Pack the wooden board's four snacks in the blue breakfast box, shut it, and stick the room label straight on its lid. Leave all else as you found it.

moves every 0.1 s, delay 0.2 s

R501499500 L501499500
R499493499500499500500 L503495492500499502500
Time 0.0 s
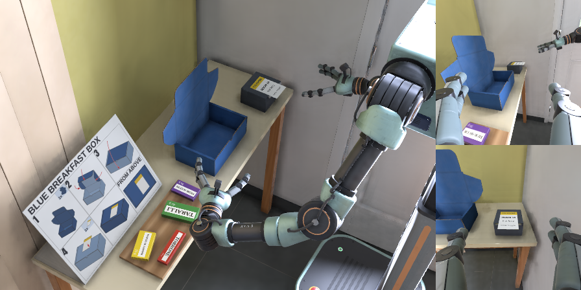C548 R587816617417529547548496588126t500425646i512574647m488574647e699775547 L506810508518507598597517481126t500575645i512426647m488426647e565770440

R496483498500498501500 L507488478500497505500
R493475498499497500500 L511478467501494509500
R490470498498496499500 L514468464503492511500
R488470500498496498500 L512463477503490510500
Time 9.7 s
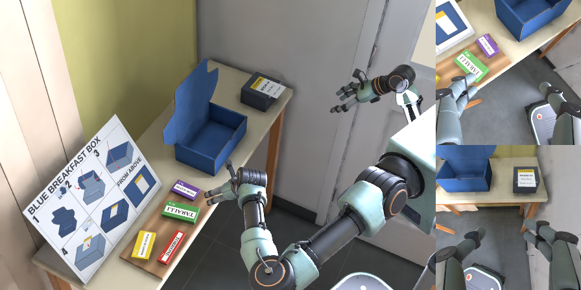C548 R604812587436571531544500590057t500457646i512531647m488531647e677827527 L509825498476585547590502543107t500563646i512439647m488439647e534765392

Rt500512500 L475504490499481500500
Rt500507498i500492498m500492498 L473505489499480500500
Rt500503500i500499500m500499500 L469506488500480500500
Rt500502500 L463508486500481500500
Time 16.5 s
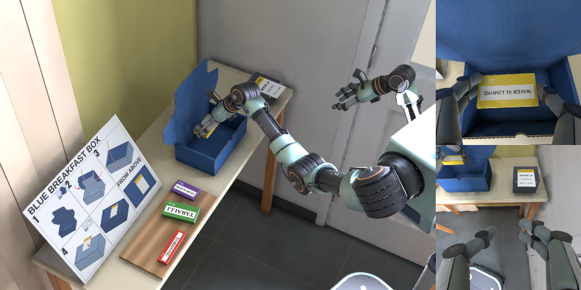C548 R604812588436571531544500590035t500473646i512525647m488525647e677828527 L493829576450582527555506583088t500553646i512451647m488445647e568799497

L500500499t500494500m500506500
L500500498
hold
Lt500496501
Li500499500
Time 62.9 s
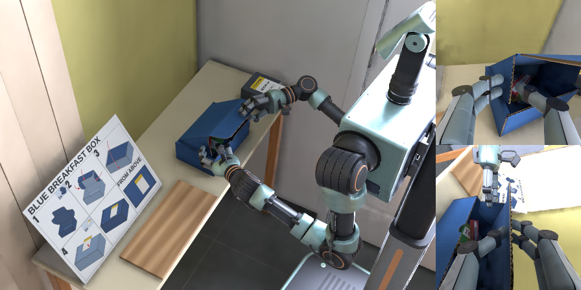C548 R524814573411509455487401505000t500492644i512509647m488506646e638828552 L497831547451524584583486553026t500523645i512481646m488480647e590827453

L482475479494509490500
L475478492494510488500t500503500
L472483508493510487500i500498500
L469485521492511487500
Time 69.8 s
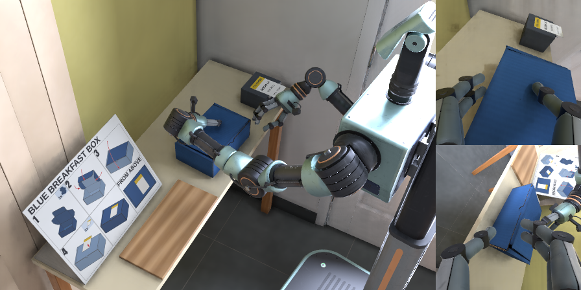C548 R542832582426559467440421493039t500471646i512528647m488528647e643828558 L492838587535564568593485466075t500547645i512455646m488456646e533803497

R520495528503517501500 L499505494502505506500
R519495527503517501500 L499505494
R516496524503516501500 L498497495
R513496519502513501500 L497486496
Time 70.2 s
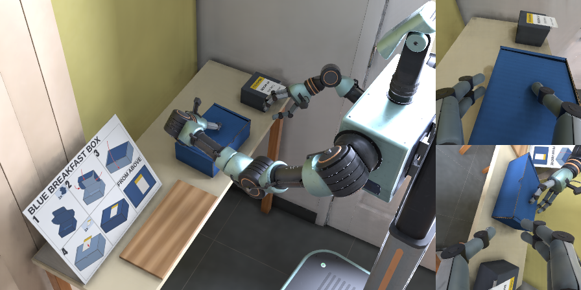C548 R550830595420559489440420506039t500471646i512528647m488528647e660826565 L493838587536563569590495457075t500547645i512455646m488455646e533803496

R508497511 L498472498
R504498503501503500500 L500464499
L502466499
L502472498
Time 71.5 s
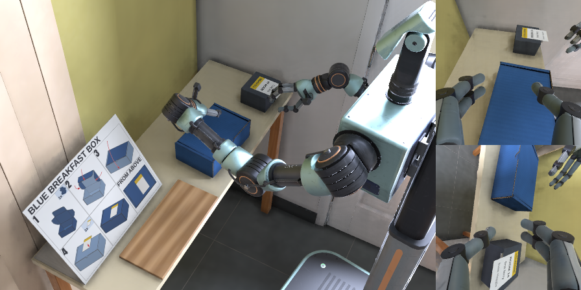C548 R555829602419558504443419514039t500471646i512528647m488528647e670822569 L492822586536565567590496456074t500546645i512455646m488455646e532802497

B493547474
B493555468
B492561464
B492564463
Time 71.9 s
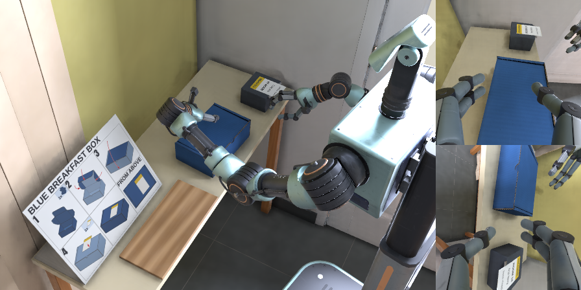C548 R554829591419558509444419517039t500471646i512528647m488528647e667823553 L490822579540564565587496450074t500546645i512455646m488455646e525802489

B492566462
B492566461
B492564462
B492561464
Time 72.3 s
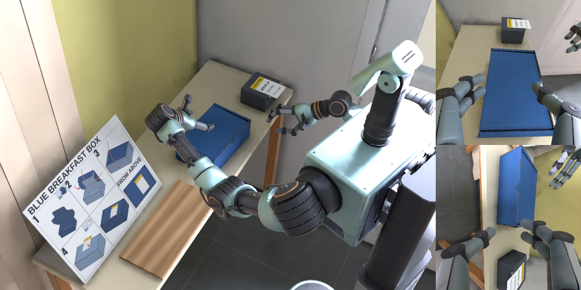C548 R551829574421558518446419524039t500471646i512528647m488528647e660822524 L486822570547564560580496441074t500546645i512455646m488455646e511802477

B492556468
B493549471
B495540476
L502499501 B496531482
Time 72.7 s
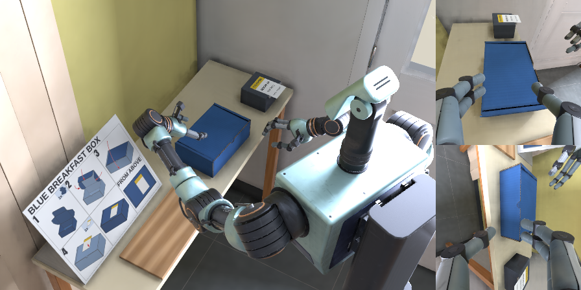C548 R547829559423558527449419529039t500471646i512528647m488528647e650822497 L482822561553564555574496433074t500546645i512455646m488455646e496802466

B497519489
B498508495
hold
hold
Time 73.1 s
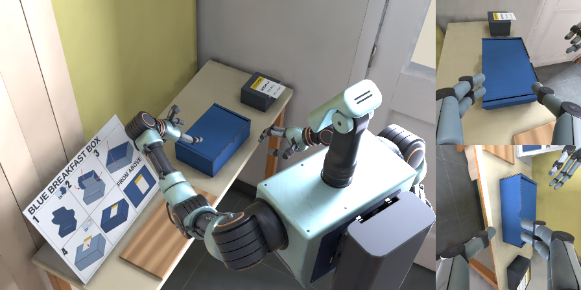C548 R544829552425559530450419531039t500471646i512528647m488528647e643823484 L479822557556564552571496429074t500546645i512455646m488455646e488802461

hold
hold
hold
R505500513 L501499499502500503500t500492500i500508500m500508500
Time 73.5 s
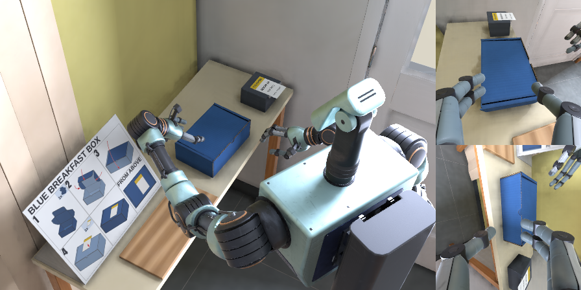C548 R545829553425558530450419532039t500471646i512528647m488528647e643822483 L480822558556564552571496429074t500546645i512455646m488455646e488802461

R511502529 L502498501505500505500t500488500i500512500m500513500
R515503541 L504499503506500506500t500488500i500512500
R517503547 L504499503506500507500t500488500i500512500m500512500
R517502550 L503499503506500508500t500489500i500512500m500512500
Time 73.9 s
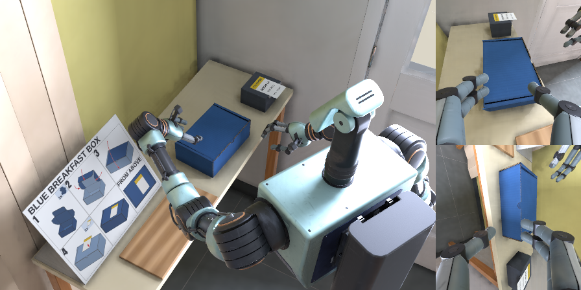C548 R547830560425558530450419532039t500471646i512528647m488528647e647819490 L480821558553565555571503429058t500538645i512463646m488463646e489803461

R517502548 L502499502506500507500t500488500i500512500m500511500
R517503547 L502499501506500506500t500492500i500508500
R517503548 L502499501506500506500t500492498i500506499m500505499
R517503548 Lt500498500i500503500m500502500
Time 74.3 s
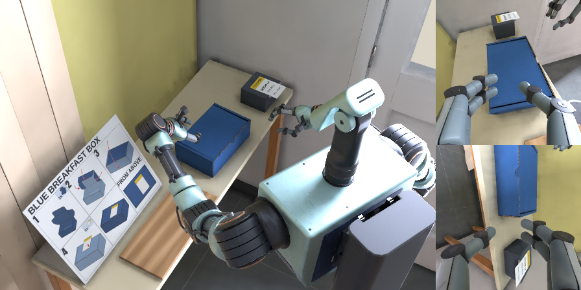C548 R555832582424558530450419532039t500471646i512528647m488528647e653811506 L481821560546565561570516430031t500524645i512476647m488476646e494806459

R516503548 Lt500498500i500502500m500502500
R517503549 Lt500487495i500511496m500510497
R516503548501500500500 Lt500499501i500502501m500502501
R515503547 Lt500494498i500505499m500505499
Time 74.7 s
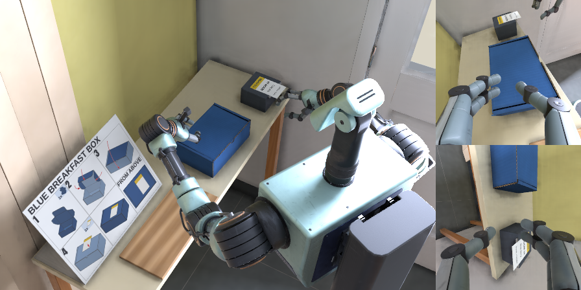C548 R562834603424558530450419532039t500471646i512528647m488528647e648808517 L482821561543564563569522431023t500520645i512480646m488480646e496807459

R513504546 Lt500488495i500511497m500510497
R502506536 Lt500504502i500498501m500499501
R492508524
R492505511
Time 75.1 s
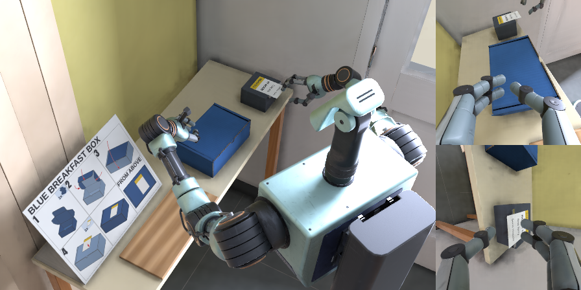C548 R568836624424558530451419531039t500471646i512528647m488528647e637803528 L482821561543564563569522431002t500508641i512490644m488489644e496807459

R497501502 Li500496501
hold
Lm500499500
hold
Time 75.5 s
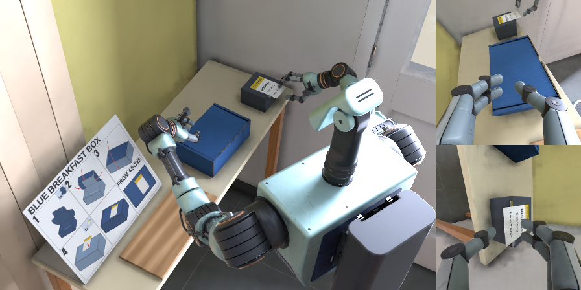C548 R565838629424558530450419531039t500471646i512528647m488528647e629801533 L482821561543564563569522431019t500519646i512483647m488483647e496807458

L499499499
hold
R499498498 L499499498
L499500498
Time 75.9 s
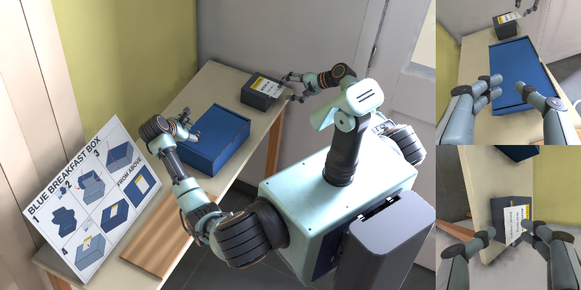C548 R565838629424558530450419531039t500471646i512528647m488528647e629801533 L482821561543564563569522431020t500519646i512482647m488482647e496807459

hold
hold
hold
R494502501t500505500i500495500m500495500
R487506504
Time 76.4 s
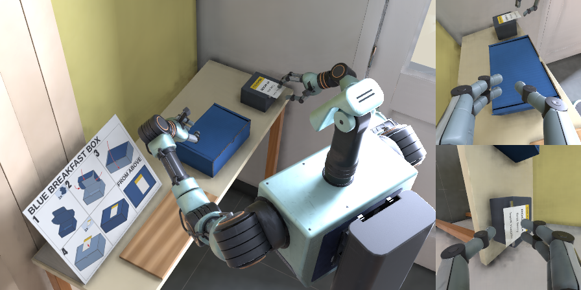C548 R565838628424558530450419531039t500471646i512528647m488528647e629801533 L481822561543564563569522431020t500519646i512482647m488482647e496807458

R484506507t500505500i500495500m500495500
R485504508t500505500i500495500m500495500
R489502506t500505500i500495500m500495500
R492500502t500505500i500495500m500495500
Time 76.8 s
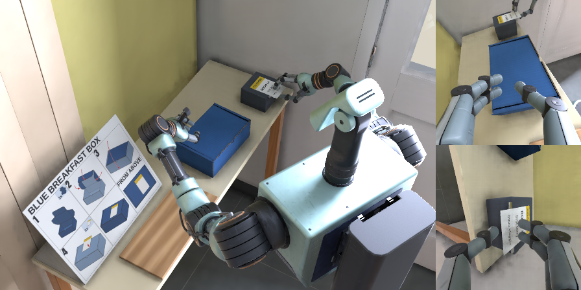C548 R560841631424558530450419531030t500476646i512523647m488523647e623800535 L481822561543564563569522431020t500519646i512482647m488482647e496807458

R497498500t500505500i500495500m500495500
R500497498t500505500i500495500m500495500
R502495498t500505500i500495500m500495500
R502494497t500505500i500495500m500495500
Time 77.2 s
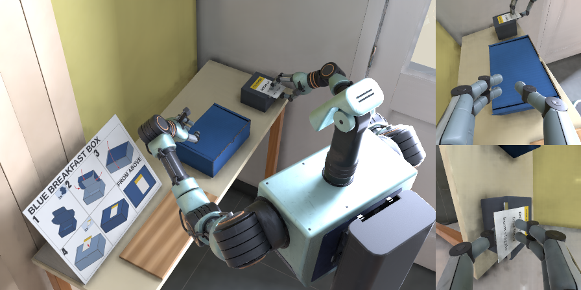C548 R557841633424558530450419531018t500482646i512517647m488517647e619798537 L481822561543564563569522431020t500519646i512482647m488482647e496807458

R502494497t500505500i500495500m500495500
R502495497t500505500i500494500m500495500
R501495498t500505500i500494500m500494500
R501496498t500505500i500494500m500494500
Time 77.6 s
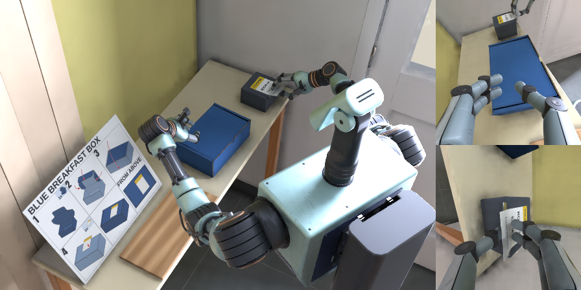C548 R558840632424558530450419531006t500488646i512511647m488511647e620799537 L481822561543564563569522431020t500519646i512482647m488482647e496807458

R501496498t500501499i500498499m500499499
R500495498t500506497i500496498m500496498
R498485500t500512494i500491496m500492496
R496474501t500516492i500488494m500487494
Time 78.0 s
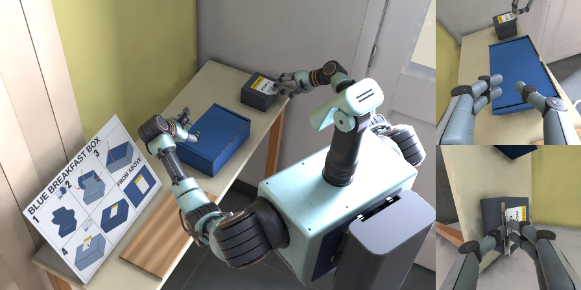C548 R558839632424558530450419531000t500491646i512507647m488508647e621799537 L481822561543564563569522431020t500519646i512482647m488482647e496807458

R495466502
R493462502i500488494
R490460501m500489495
R486458497
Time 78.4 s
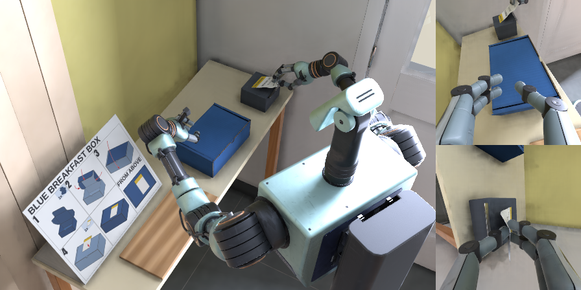C548 R557828633424558530450419531000t500494645i512506646m488506646e621797538 L481822561543564563569522431020t500519646i512482647m488482647e496807458

R478468484
R469481470
R464492461
R463498458
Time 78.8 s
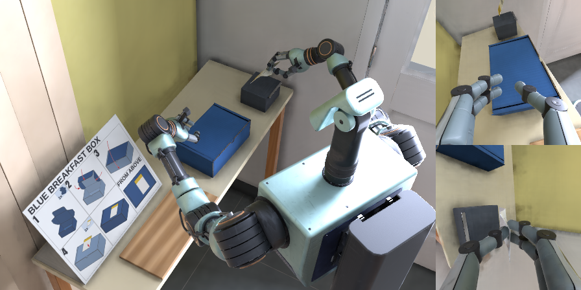C548 R549813630425558530450419531000t500494644i512506646m488506646e620796539 L481822561543564563569522431020t500519646i512482647m488482647e496807458

R463500457500500500500
R462501457
R463501458
R464501458500500500500
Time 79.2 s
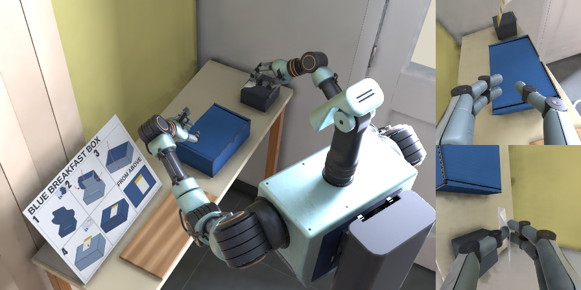C548 R533813612425558531450419531000t500494644i512506646m488506646e615806531 L481822561543564563569522431020t500519646i512482647m488482647e496807458

R464501457500501500500
R463501457
R463500458
R464500459
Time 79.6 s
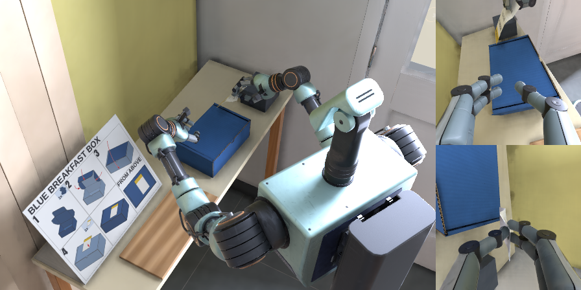C548 R517814595425558532450419532000t500494644i512506646m488506646e603814519 L481822561543564563569522431020t500519646i512482647m488482647e496807458

R468501463
R475500470
R486500482
hold
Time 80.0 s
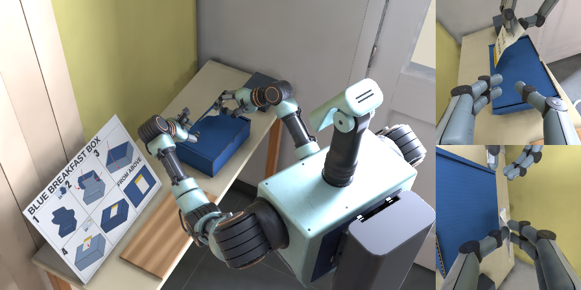C548 R503814579425558532450419532000t500494644i512506646m488506646e587818503 L481822561543564563569522431020t500519646i512482647m488482647e496807458

hold
hold
hold
hold
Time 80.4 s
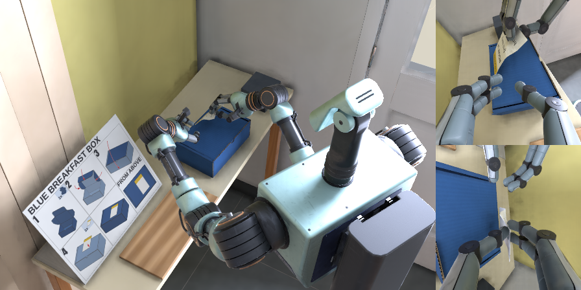C548 R501815576425558532450419532000t500494644i512506646m488506646e583818498 L481822561543564563569522431020t500519646i512482647m488482647e496807458

hold
R501499499
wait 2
R502504499
R502509498
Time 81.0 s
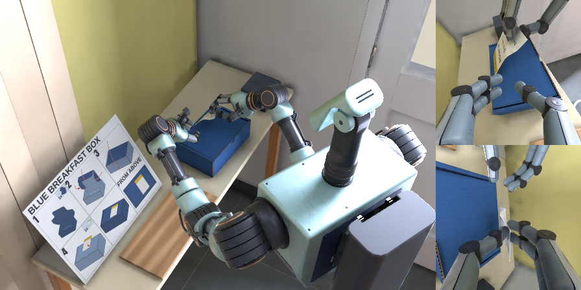C548 R501815576425558531450419532000t500494644i512506646m488506646e583818498 L481822561543564563569522431020t500519646i512482647m488482647e496807458

R501512498
R502513498
R506514496
R510514493
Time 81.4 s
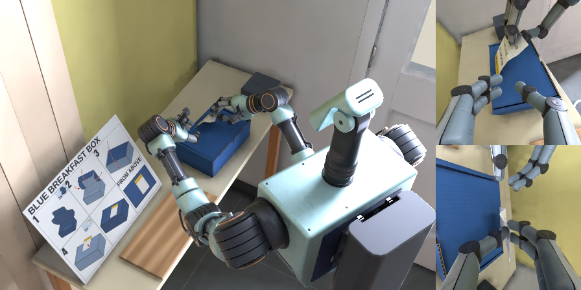C548 R501818575425558531450419532000t500494644i512506646m488506646e584819497 L481822561543564563569522431020t500519646i512482647m488482647e496807458

R511514493499500499500
R510515493498500498500
R507514495498500497500
R506514496498500496500 L501500500501500500500
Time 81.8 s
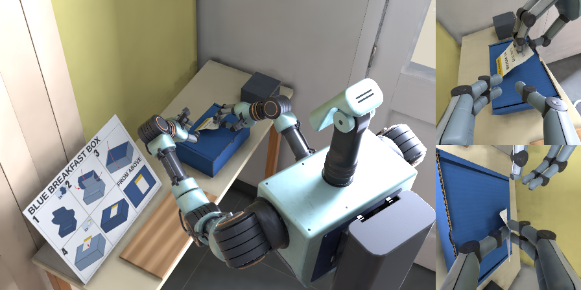C548 R504825573425559531450420532000t500494644i512506646m488506646e588821494 L481822561543564563569522431020t500519646i512482647m488482647e496807458

R504512497498500496500 L504504504503500499500
R503511497498500497500 L507508508505500497500
R501508498498500498500 L508510510507500495500
R501506499498501498500 L508510509507500495500
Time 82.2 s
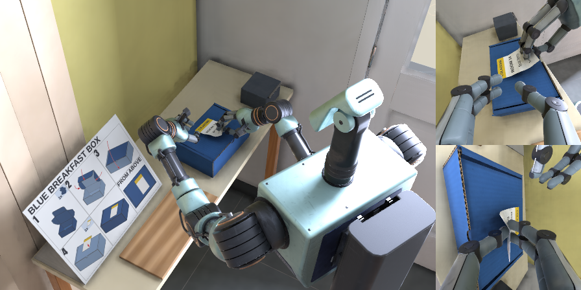C548 R507831572429564529446423535000t500494644i512506646m488506646e590822493 L482823561544563564569523431020t500519646i512482647m488482647e496808458

L505507505
R500500500
L501499499501499500500
hold
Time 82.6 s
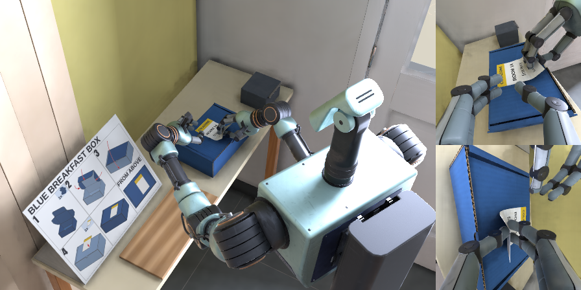C548 R507834572431566528444426537000t500494644i512506646m488506646e589822492 L485827565547555569570524433020t500519646i512482647m488482647e497809457

hold
hold
hold
Rt500513494i500488494 L502498499
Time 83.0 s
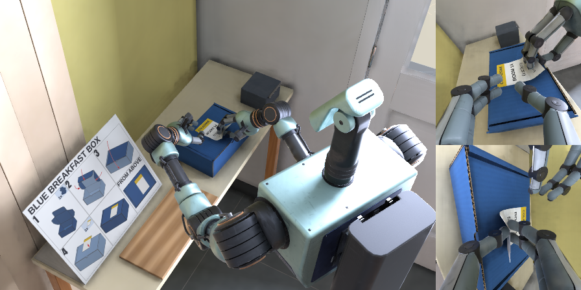C548 R507834572431566528444426537000t500494644i512506646m488506646e589822493 L485827565547554570571525434020t500519646i512482647m488482647e497809457

hold
L502499499
hold
hold
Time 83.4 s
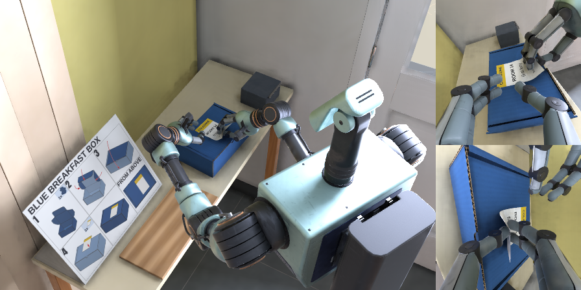C548 R507834572431566528444426537000t500494645i512506646m488506646e589822493 L485826565547554570571525434020t500519646i512482647m488482647e498809457

hold
R500498499t500506497i500494497m500495498 L508506509
R499497500t500501500i500499500m500499500 L515513519
R498497501t500498500i500502500m500502500 L516517521
R498497501t500497500i500503500m500503500 L512518516
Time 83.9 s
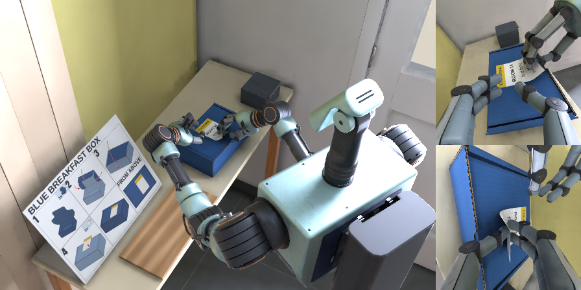C548 R507834572431566528444426537000t500494645i512506646m488506646e589822493 L486828567547554570571525434020t500519646i512482647m488482647e498809458

R498496500t500496500i500504500m500504500 L507517508
R499496499t500491500i500508500m500508500 L503514501
R500496499t500487500i500511500m500511500 L500508498
R501496499t500488499m500510500 Lt500501500
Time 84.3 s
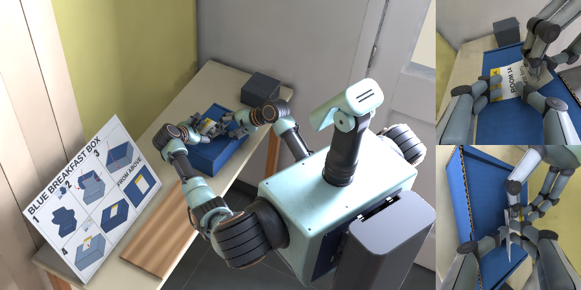C548 R506833572431566528444426537002t500490645i512509646m488508646e588822493 L492835574547554570571524434020t500519646i512482647m488482647e500805462

R503497499t500492499 Lt500502500
R504498498i500503500
R505498497
R505498496t500502498 Lt500502501
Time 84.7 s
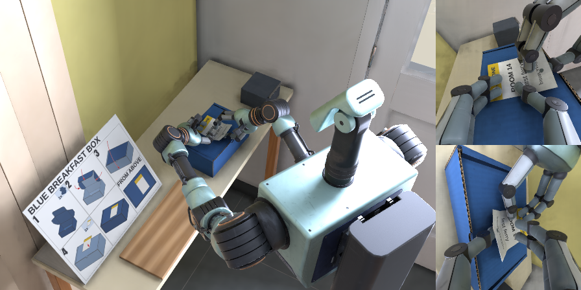C548 R506832572430566528444426537028t500474646i512519646m488519646e588821494 L492836574547553570571525434019t500518645i512482647m488482646e500805462

R505499497t500503498
Rt500505498 L499506498499500501500
Rt500505499
Rt500505499 Lm500499501
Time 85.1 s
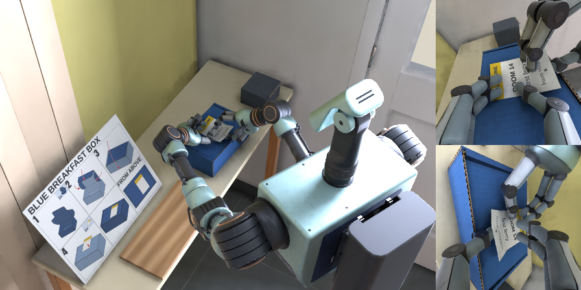C548 R507832571430566528445425537030t500473645i512520646m488520646e589822493 L492836574547553570571525434020t500519645i512482647m488483646e500805462

Rt500505499 Lt500501501
hold
Rt500504500 Lm500498501
hold
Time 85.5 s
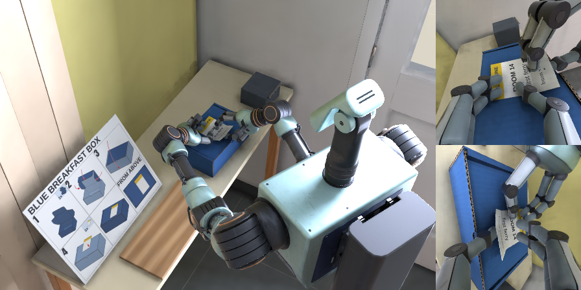C548 R507833571430566528444425537026t500477645i512520646m488520646e589822493 L492836574547553570571525434020t500519645i512482647m488483646e500805462

hold
hold
hold
R501499499 Lm500497501
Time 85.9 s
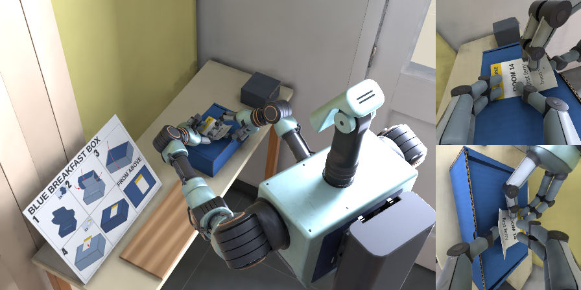C548 R507832571430566528444426537024t500479645i512520646m488520646e589822493 L492836574547553570571525434020t500519646i512482647m488483646e500805462

R503499498
R506499496
R508499495
R510499494t500502499
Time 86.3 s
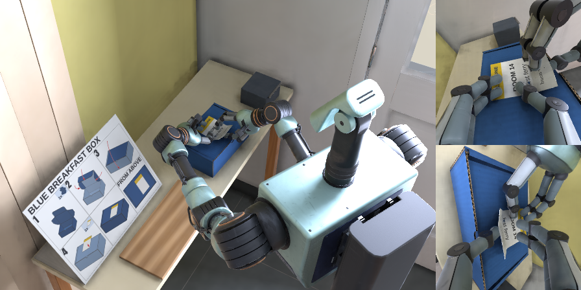C548 R508833571430566528444426537024t500479646i512520646m488520646e589822492 L492836574547553570571525434020t500519646i512482647m488483646e500805462

R511499493
R508498495 L500506497
Rt500501499 Lm500501500
Rt500500499
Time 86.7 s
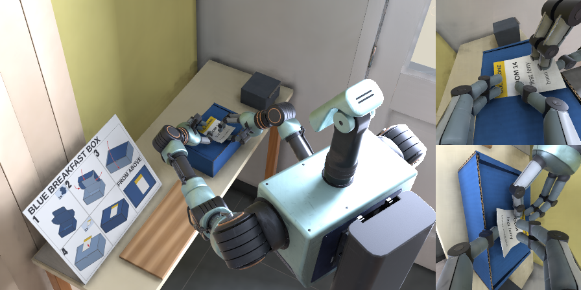C548 R511833569430566528444425537024t500479646i512520646m488520646e592823490 L492836574547553570571524434020t500519645i512482647m488480647e500805462

Lm500502499
Ri500497501m500497501 Lt500503501
R501501500t500499500i500496500m500496500 Lm500503499
R500503500500501500500i500496500m500495500
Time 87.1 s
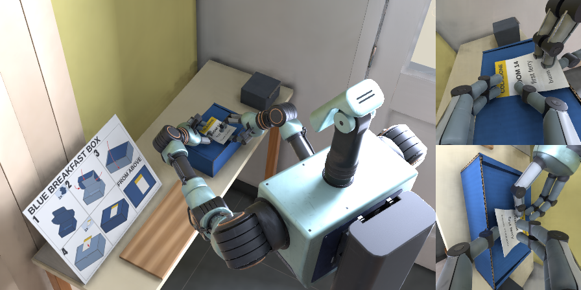C548 R511833569430566528444426537024t500479645i512520646m488520646e592824490 L492836574547553570571525434020t500518645i512482647m488480647e500805462

R498503501500503500500i500495500m500495500 Lt500503501
R496502501500504500500i500495500m500495500 Lt500503501m500503499
R496502501500503500500i500495500m500495500
R497503501500502500500t500499501i500495500m500495500 Lm500504499
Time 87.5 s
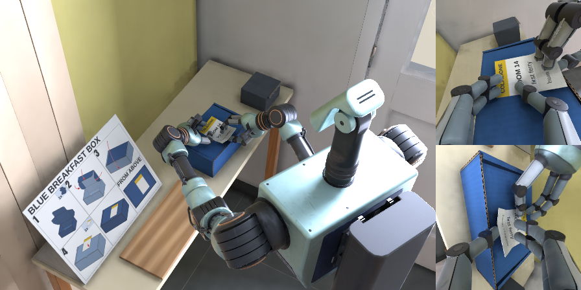C548 R511834569431566530445426538020t500479645i512516647m488516647e592824489 L492836574547553570571525434020t500519645i512482647m488481647e500805462

R499500500i500495500m500495500 Lt500503501
R501500498i500495500m500495500
Ri500495500m500495500 Lm500504499
R501499499t500501500i500499500m500499500 L500504497m500505499
